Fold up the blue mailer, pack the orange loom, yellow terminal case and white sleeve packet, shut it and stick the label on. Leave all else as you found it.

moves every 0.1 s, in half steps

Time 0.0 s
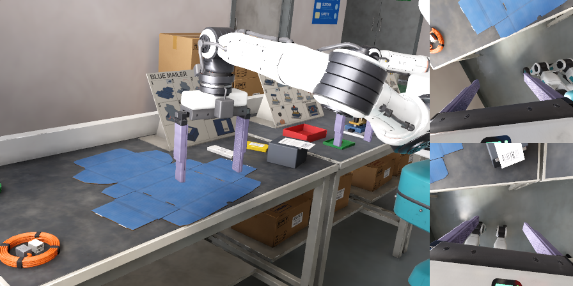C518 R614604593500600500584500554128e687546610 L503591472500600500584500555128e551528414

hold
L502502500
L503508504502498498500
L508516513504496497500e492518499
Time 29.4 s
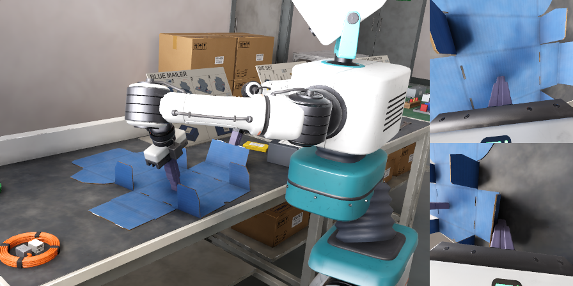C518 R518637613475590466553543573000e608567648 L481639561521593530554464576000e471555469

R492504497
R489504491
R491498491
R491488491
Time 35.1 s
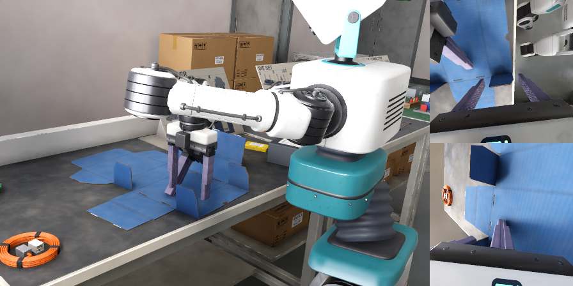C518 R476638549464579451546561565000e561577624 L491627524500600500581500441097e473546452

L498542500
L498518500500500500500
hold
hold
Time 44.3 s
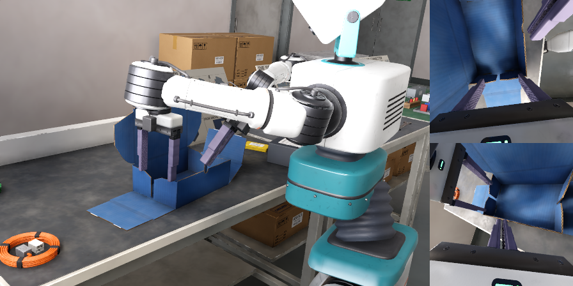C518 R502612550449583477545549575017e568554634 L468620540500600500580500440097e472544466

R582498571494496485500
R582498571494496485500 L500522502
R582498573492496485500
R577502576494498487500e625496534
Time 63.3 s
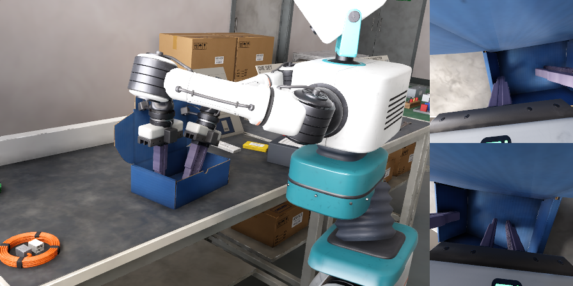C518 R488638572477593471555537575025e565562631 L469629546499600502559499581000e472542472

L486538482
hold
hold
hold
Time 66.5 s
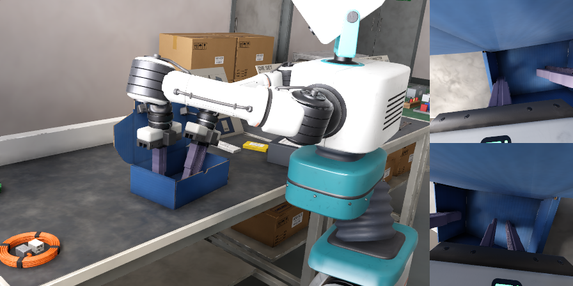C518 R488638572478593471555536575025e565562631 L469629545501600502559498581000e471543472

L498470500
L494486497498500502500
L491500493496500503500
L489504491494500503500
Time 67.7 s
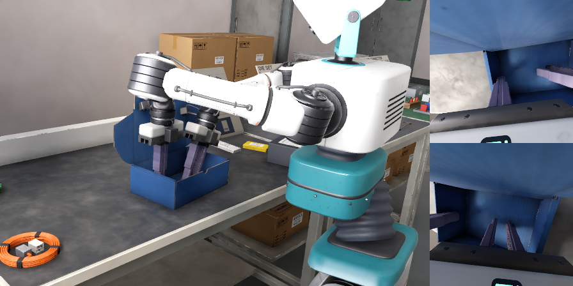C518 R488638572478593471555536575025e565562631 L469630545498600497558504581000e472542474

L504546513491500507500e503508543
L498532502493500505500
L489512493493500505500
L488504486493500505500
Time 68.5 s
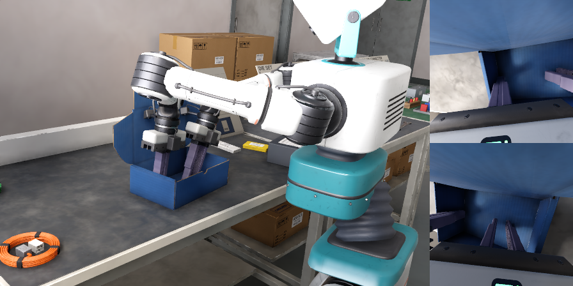C518 R488637572477593471555537575025e566562631 L468635543491599489558514580000e472543480

L488516486
L489522491
L491524491
L489522489
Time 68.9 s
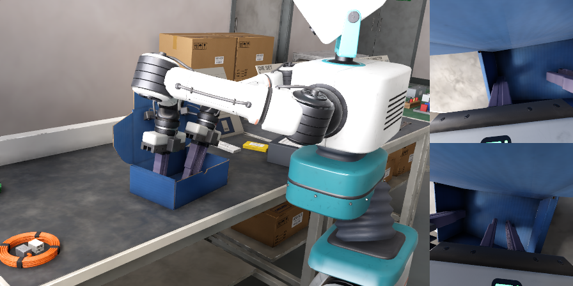C518 R488638572477593471554537575025e565562631 L468636544490599489558515580000e472543481

hold
hold
hold
L490508487496498500500
L488500484
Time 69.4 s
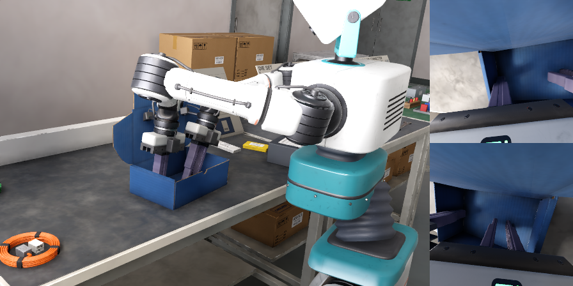C518 R488638572477593471555537575025e565562631 L467636543491599488558515580000e472543481

L486492484
L486486484
hold
hold
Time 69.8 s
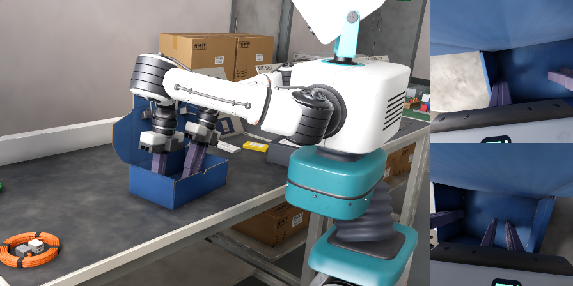C518 R488637571477593470554538575024e565562631 L467635542491599488558514580000e472543479

L489498493
L489504493
L489508493
L491510493
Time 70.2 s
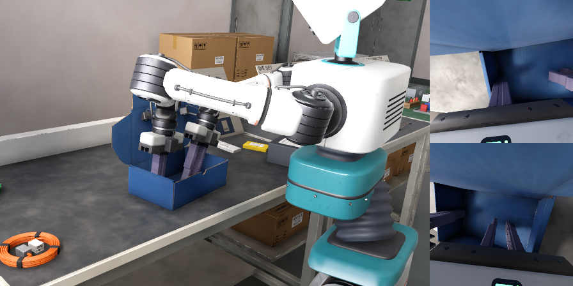C518 R488638571477593470554538575024e565562631 L467636542491599488558515580000e472543479

L491516493
L491520493
hold
L489516491
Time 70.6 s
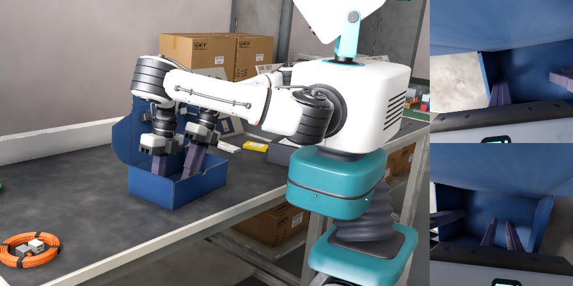C518 R488638571477593470554538575024e565562631 L467637542491599488558515580000e472544480

L491514491
hold
hold
L501482504509500491500e499488474
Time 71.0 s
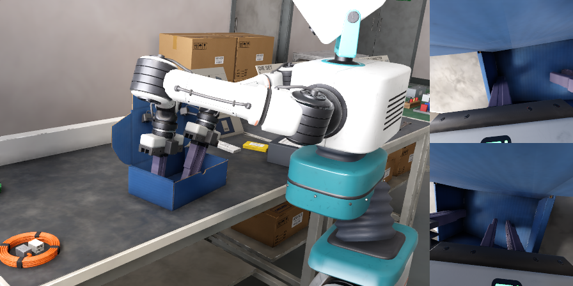C518 R488638571477593470554538575024e565562631 L467637542492599489558514580000e472544480

R511526511 L510448515520498482500
R511488511 L510412517520498486500
R511444511507500493500 L505400509509502493500
R505406507513500490500 L493412491502510498500
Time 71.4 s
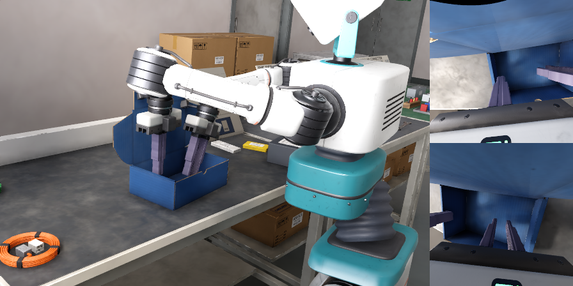C518 R489629573480594474556533576026e566559631 L468618544499600500559500581000e472539471

R507398505520500484500 L482436466500516500500
R510408515522502483500 L469472442500526498500e505492444
R518426533520506482500 L459498426500534498500e506504434
R533460557512518487500 L454512420498538500500
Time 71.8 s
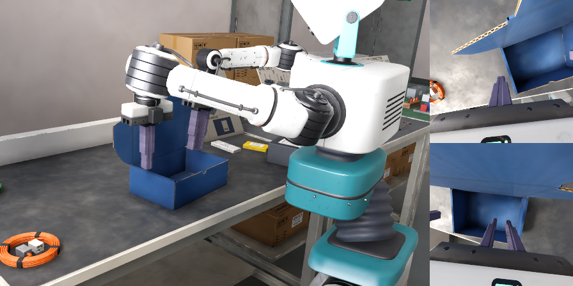C518 R492611578491599489562514578026e561544626 L461613530500600501575499566000e474537459

R547494578505530493500 L452514419498538502500
R553510591500536496500 L453512422498538500500
R555514592500536496500e570498549 L454512420500538500500
R555514590501534494500e567498541 L454512418500538500500
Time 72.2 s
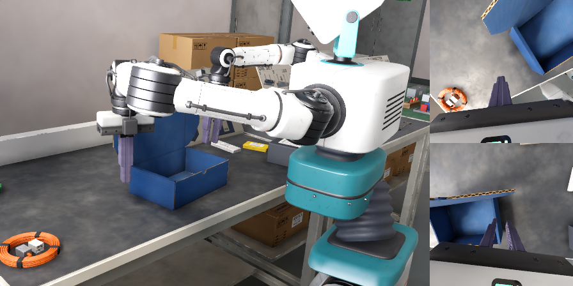C518 R504612598492599492580511558026e574543636 L450615512500600501591499542000e477541444

R553512589501534494500e570504537 L454512418498538502500
R553514591500534496500e570508533 L454512420498538502500
R553514589502534496500e567504527 L454510420500538500500
R555514590503536494500 L454512418500538500500
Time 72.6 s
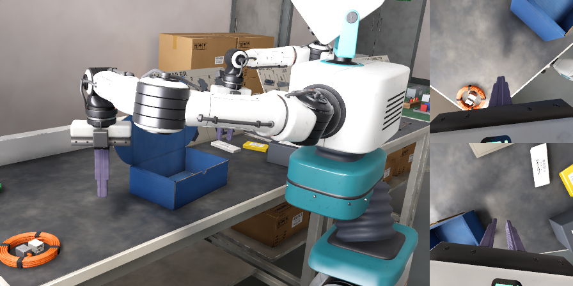C518 R516615618493600495593508535026e590544644 L440618494501600501599499514000e481545433

R553512589503536494500 L454514418498538502500
R553512591500534496500 L454512420498538502500e515506474
R555514592500534496500 L453510422500538502500
R555514592503536494500 L452510419500538502500
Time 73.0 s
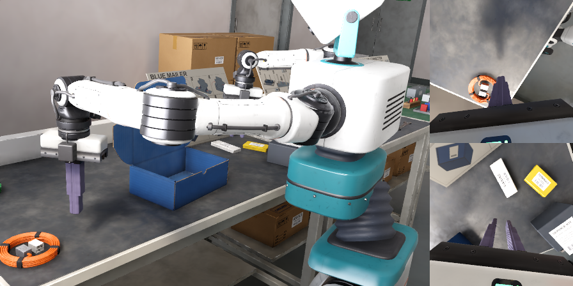C518 R527618639495600497599505509026e604546648 L430620476500600501599500485000e485548426

R553514589503534494500 L454516420498538500500
R553512589502534496500 L460530433500532500500
R555512590500536496500e542504501 L471540446500526502500
R555512590501536494500e532502500 L482528469
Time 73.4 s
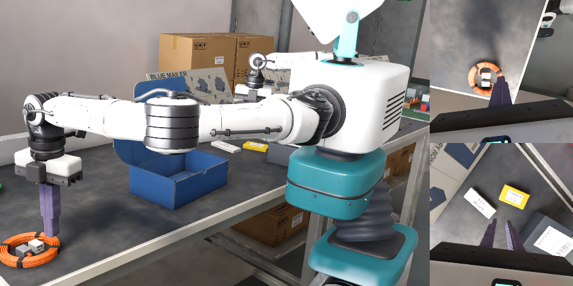C518 R539621659498600498598502482026e614548649 L423627462501600500593500463000e487551424

R552514587502534496500e528504500 L493510491498504502500
R547532576502528496500
R537542559502522496500
R520530533502512498500
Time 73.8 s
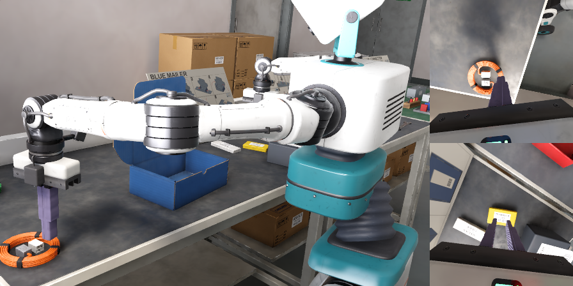C518 R548627674500600499593500463026e618550649 L422627462500600500593500463000e487551424

R505510511
hold
hold
hold
hold
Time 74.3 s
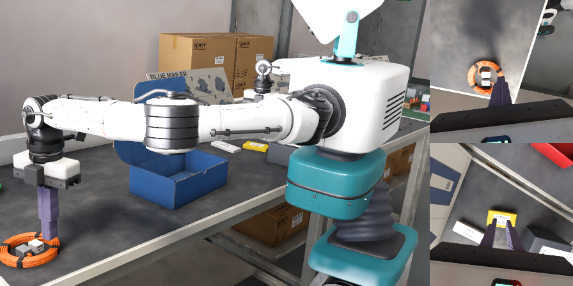C518 R548628674500600500593500462026e619551649 L422627462500600500593500463000e487551424

R500498498 L502500500
hold
R500498498
hold
R500500500
hold
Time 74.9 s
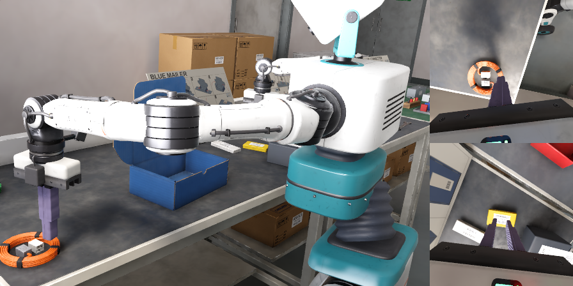C518 R548627674500600500593500463026e619551649 L423627462500600500593500463000e487551424

L500504500500500500531
L500514500
L500524498
L500526498
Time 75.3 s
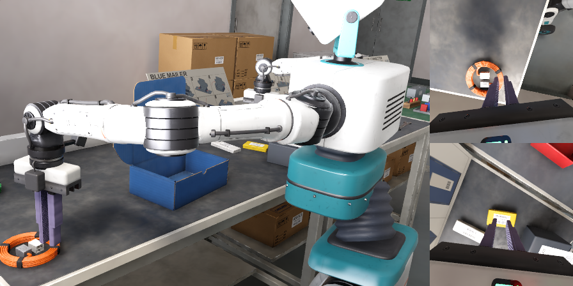C518 R548627674500600500593500463026e619551649 L423631462500600500593500463025e487552424

L498528500
L498534500
L500534500
L500526500
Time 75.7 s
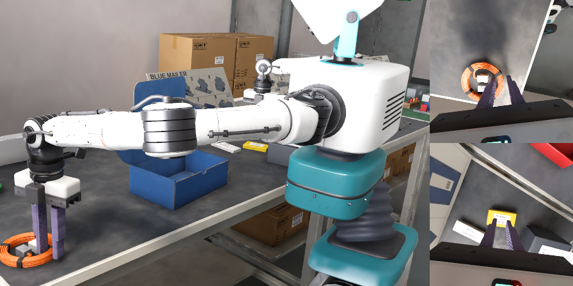C518 R548627674500600500593500463026e619551649 L422638462500600500593500463031e486553425

L500516500
hold
L500502500
hold
hold
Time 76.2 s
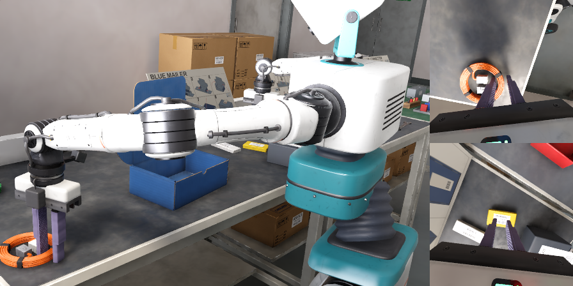C518 R548627674500600500593500463026e619551649 L423639462500600500593500463031e485554425

R500498500500516500500 L500500500500500500476
R500498500500530500500
R500496500500534500500
R500496500500536500500
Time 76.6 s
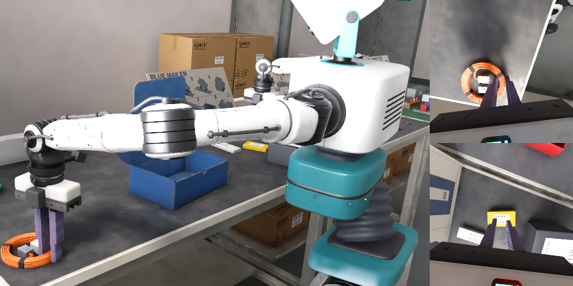C518 R548627674500600500583500444026e619551649 L423639462500600500593500463021e485554425

R500496500500536500500
R500496500500534500500 L502494500
R500496500500534500500 L507460509e504482497
R500496500500534500500 L515426524502496500500e505480493
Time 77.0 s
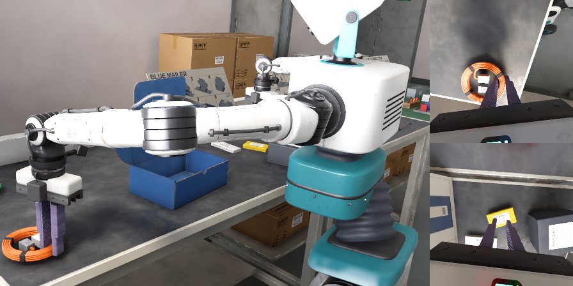C518 R548626674500600500564500424026e619550649 L423633463500600500593500463020e486552425

R500496500500534500500 L534430551500490500500e505486495
R500496500500536500500 L550456571500486498500e500490502
R500496500500536500500 L556468582500484498500e495486509
R500496500500534500500 L558472584500484498500
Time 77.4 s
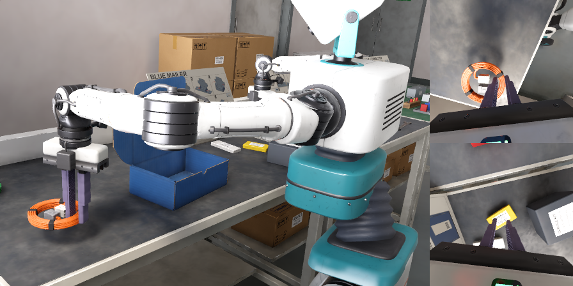C518 R548625674500600500541500409026e619550649 L434623479500600500596500474020e486549424

R500496500500534500500 L558472584500484500500
R500498500500534500500 L558472582502484500500
R500498500500534500500 L558472582502484498500
R502496500500534500500 L558472584500484498500e479476542
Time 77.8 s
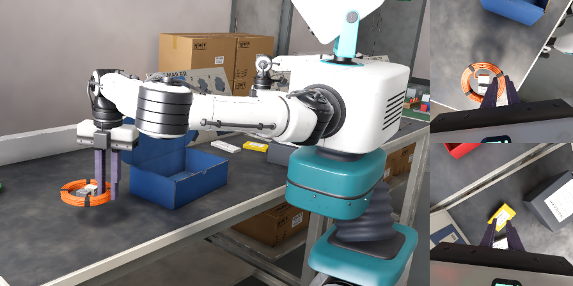C518 R548624674500600500516500401026e619550649 L447617497500600500599500486020e483546430

R500496500500534500500 L558474584500484498500e478472548
R500496500500534502500 L558476584502484498500e480474550
R500496500500534500500 L558484584502484500500e479480558
R500496500500534500500 L560494584500484500500e480480564
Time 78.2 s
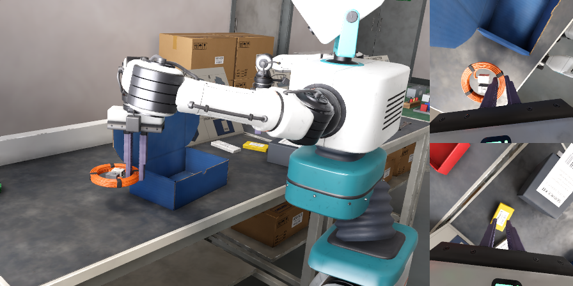C518 R548623674500600500489500401026e619549649 L460613516500600500600500498020e478541442

R500498500500534500500e500492500 L560500584500484500500e481482570
R500500500500534500500 L560498586502484500500e485482575
R500514500500530500500 L560500586502484498500e488482579
R502532500500524500500 L558500586502484498500
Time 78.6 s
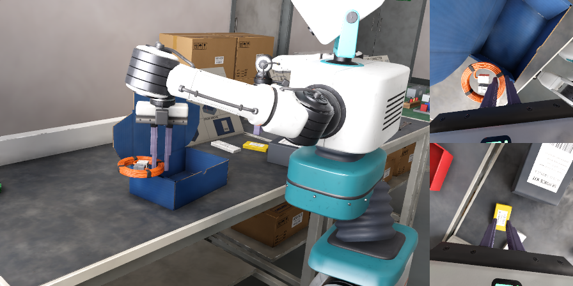C518 R548625674500600500466500406026e619549649 L473613535500600500599500511020e474536459

R500524500500514500500 L558498586502484500500
R500508500 L560498584500484500500
L560500584500484500500
L555500579502486500500e514490584
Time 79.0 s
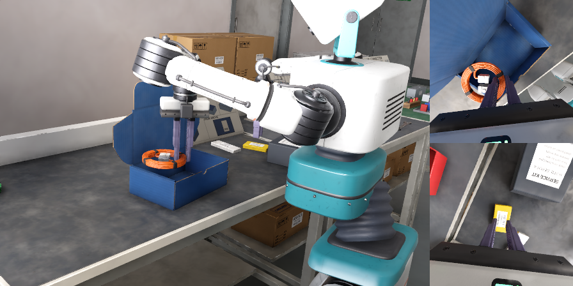C518 R548628674500600500462500408026e618550649 L485613554500600499597500523020e474535479

L534500549502492500500e512490552
L510500515
L500500500
hold
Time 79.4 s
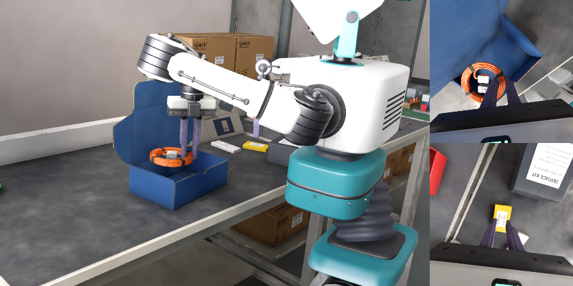C518 R548627674500600500462500407026e618550649 L488613558500600500597500525020e475533485

hold
hold
hold
R502500502
hold
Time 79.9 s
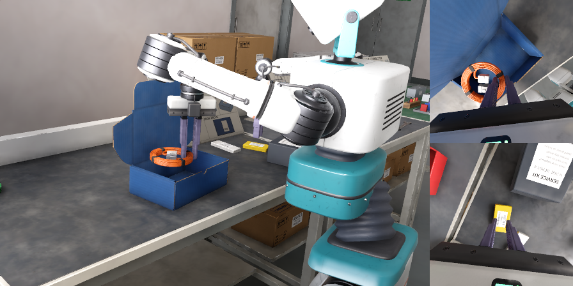C518 R549628674500600500462500407026e619550649 L488613558500600500597500525020e475533485

hold
hold
L502542502
L503588504
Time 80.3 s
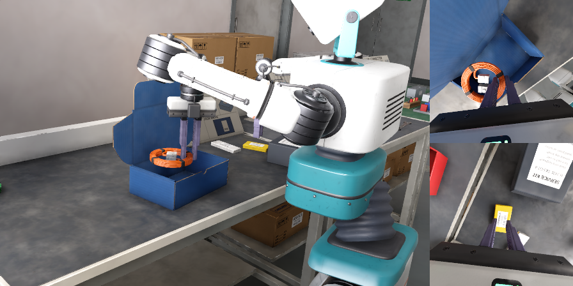C518 R549627674500600500462500407026e619550649 L488616559500600500597500525020e475535486

L501606504e494546519
L500598502
L502568500
L500534500
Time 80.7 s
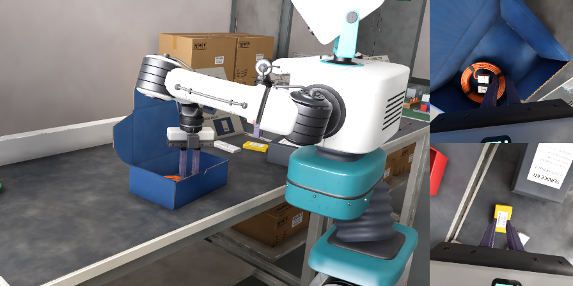C518 R549628674500600500462500407026e619550649 L489637559500600500597500525020e474545490

L500512500
hold
hold
hold
R500506498500500500540 L500500500500500500510
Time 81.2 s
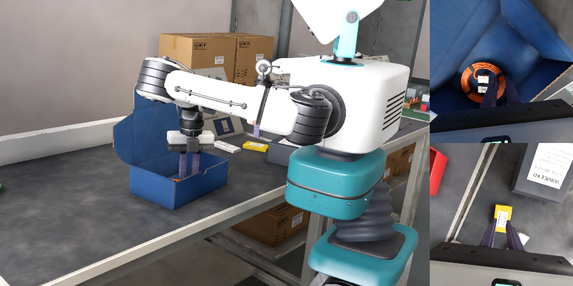C518 R549628674500600500462500407026e619550649 L489638559500600500597500525020e474546490

R498510498500500500540
R498512500500500500540
R500512502500500500540 L500494500
R500512500500502500540 L500460500
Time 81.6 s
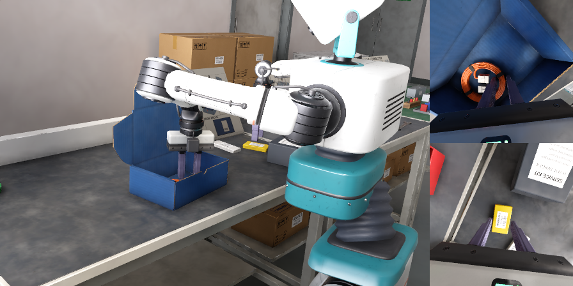C518 R548630674500600500462500407065e618551649 L489638559500600500597500525030e474546490

R500512500500502500526 L500424500
R500512500 L498408500e506452485
R498514500 L502410496e508450485
R498524500 L517422480
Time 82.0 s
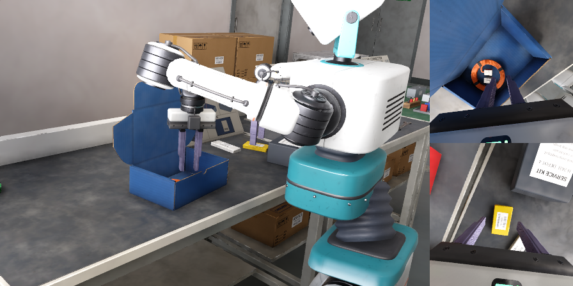C518 R548633674500600500461500408091e618552649 L489620559500600500597500525030e475536487

R500530500 L533438462
R500528500 L547462445
R500520500 L555480434
R500510500 L559488431e502480452
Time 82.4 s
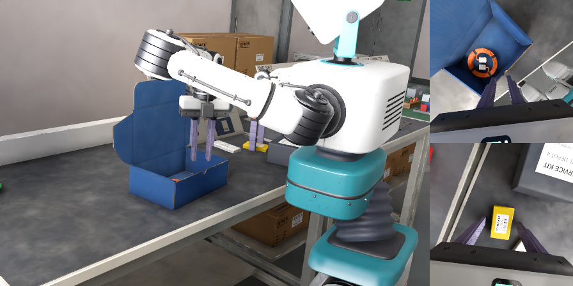C518 R548639674500600500461500408091e617553649 L498610548499600500597500525030e475531477

L561490429e504480454
L561490429e503486456
L555490434e505488462
L533494460
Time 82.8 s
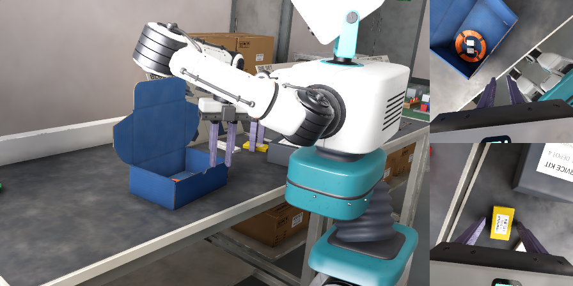C518 R548639674500600500461500408091e617554649 L511608533499600501597501525030e476527468

L512498487
hold
hold
R500500498500500500460
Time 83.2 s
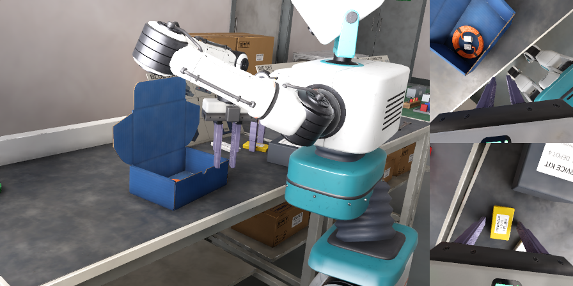C518 R548639674500600500461500408091e617554649 L513607531500600500597500525030e476527467

R500500500500500500460
R500500500500500500460
R500500500500500500460
R500500500500500500480
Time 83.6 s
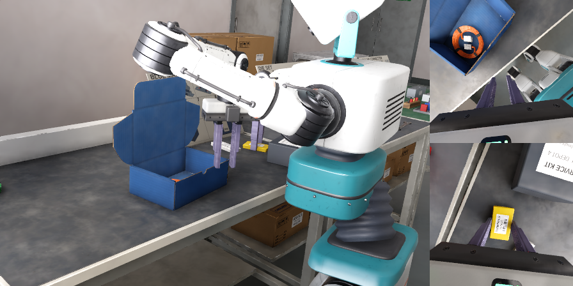C518 R548639674500600500461500408054e617554649 L513607531500600500597500525030e476527467

hold
hold
hold
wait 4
R500494498
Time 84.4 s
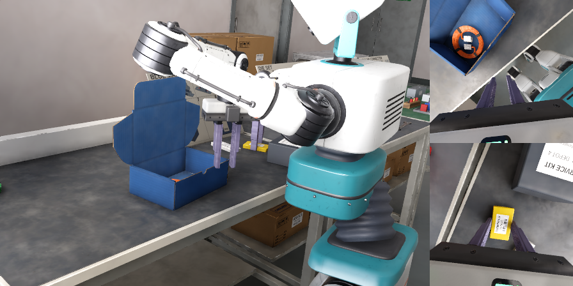C518 R548639674500600500461500408054e617554649 L513607531500600500597500525030e476527467

R497460494500496500500
R494430487500488500500
R487442472500478500500
R483474462500468500500
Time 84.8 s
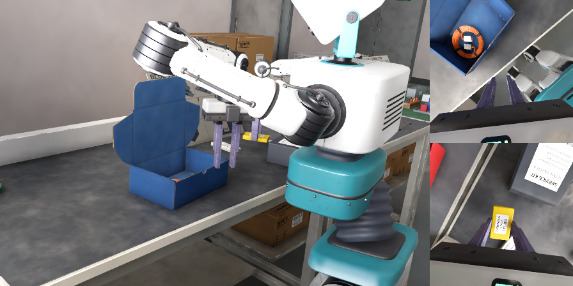C518 R546628669500600500473500404054e618551649 L513607531500600500597500525030e476527467

R479490455500464500500
R478490453500462500500e486490500
R480490453498462500500e484488500
R479490455498464500500
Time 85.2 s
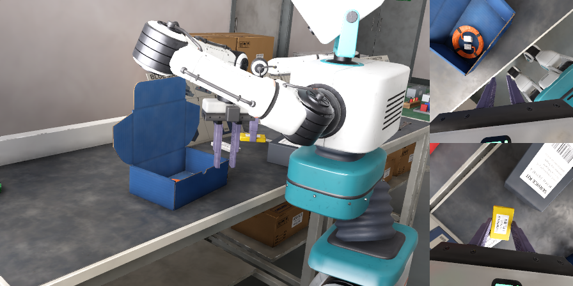C518 R542626659500600500502500400054e616549649 L513607531500600500597500525030e476527467

R479492455498464500500
R479490455500462500500
R480490453500462500500
R478490453500464500500
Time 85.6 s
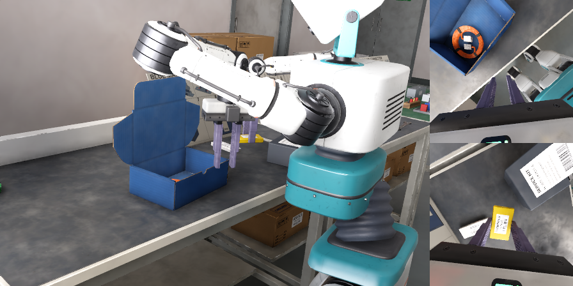C518 R537624649500600500530500405054e612548649 L513607531500600500597500525030e476527467

R477490455498464500500
R479490455498462500500
R480490453500462500500
R480490453500464500500
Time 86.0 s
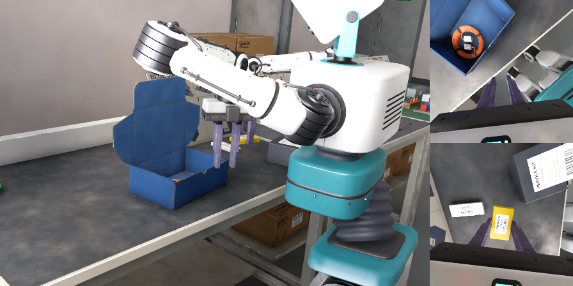C518 R533622638500600500556500417054e607547648 L513607531500600500597500525030e476527467

R479490455500464500500
R479492455500464500500e472488495
R479492455500464500500
R479490455498462500500
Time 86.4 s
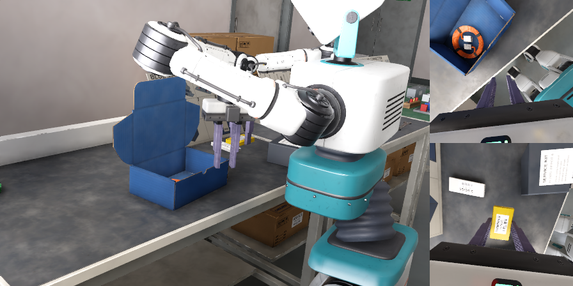C518 R528620628500600500577500436054e601545647 L513607531500600500597500525030e476527467

R480490453498462500500
R480490453500464500500
R477490455500464502500
R477492455500462500500
